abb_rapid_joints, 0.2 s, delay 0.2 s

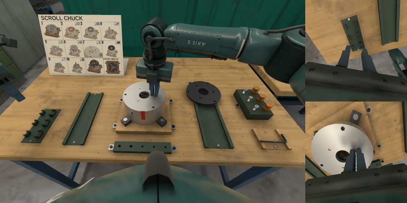R joints 94 11 -93 81 -86 89 -99, 479 6 984, -1 0 -100, -19 -98 0, 5. L joints 80 79 -69 101 -90 101 -8, 409 443 1027, 1 0 -100, -49 -87 -1, 29. Torso joints 404. Base. Head 2 47. Camera 109 2 1331, 68 2 -73, 3 -100 0
T_ROB_R: MoveAbsJ [93.8,10.9,-92.9,80.9,-85.8,88.7,-99.0], vmax, fine, tool0;
T_ROB_R: g_MoveTo 4.6;
T_ROB_L: MoveAbsJ [80.5,79.5,-68.9,100.9,-89.9,101.2,-8.3], vmax, fine, tool0;
T_ROB_L: g_MoveTo 28.7;
Set_torso [403.7];
Set_base [0.0,0.0,0.0];
Set_head [1.6,47.0];

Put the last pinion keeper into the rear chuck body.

T_ROB_R: MoveAbsJ [93.8,11.0,-92.8,80.9,-85.7,88.7,-99.0], vmax, fine, tool0;
T_ROB_R: g_MoveTo 15.8;
